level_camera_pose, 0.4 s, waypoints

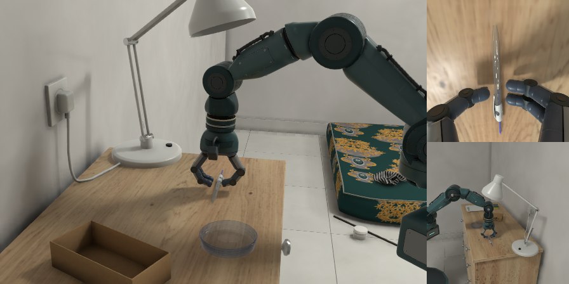R 17 440 958, -3 100 1, -99 -3 13, 17, tips 0 -16 109, 10 16 109, -10 15 109. Camera 450, 1 34 94, 100 -2 0
R504610489497600501401497513017t500500500i500500500m500500500

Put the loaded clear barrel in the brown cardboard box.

R504613489497600500401497514018i500500501m500501501
